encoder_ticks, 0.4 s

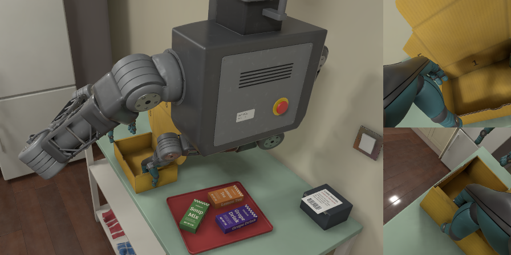R joints 14 5 -79 98 -14 -84 66, 269 125 28, -10 -6 -99, 97 24 -11, 3, tips 15 40 122, 18 59 123, 4 56 122, -12 53 119. L joints 25 44 -40 98 80 -66 -50, 469 164 129, -5 -5 -100, -21 98 -4, 80, tips 15 1 125, 21 -94 125, 4 -94 125, -12 -95 122. Torso joints 616. Base. Camera -599 487 865, 73 -43 -53, -48 -87 5
2209,2110,1144,3159,1892,1093,2803,3,15,40,122,18,59,123,4,56,122,-12,53,119,2337,2543,1589,3161,2961,1298,1484,80,15,1,125,21,-94,125,4,-94,125,-12,-95,122,616,0,0,2048

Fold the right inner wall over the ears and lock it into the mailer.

2210,2110,1148,3161,1899,1087,2796,31,16,17,124,18,81,125,4,76,124,-12,72,121,2337,2544,1589,3162,2961,1297,1485,80,15,1,124,21,-94,125,4,-94,125,-12,-94,121,615,0,0,2048
